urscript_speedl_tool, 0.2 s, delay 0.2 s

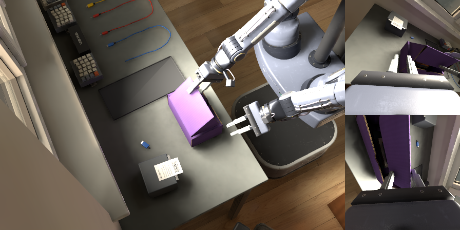R 31 1290 707, -59 76 -29, -68 -66 -33, 47. L 158 1300 552, -85 48 -19, -40 -38 83, 23. Base. Camera 1431, -4 90 43, 100 4 0

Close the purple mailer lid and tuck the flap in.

speedl(in_tool([0.001, -0.054, 0.008, -0.38, -0.04, 0.01]), a=5) # right
rq_move(147) # right
speedl(in_tool([0.030, -0.028, -0.018, -0.14, -0.05, -0.27]), a=5) # left
rq_move(203) # left
set_base([0.000, 0.000, 0.00])
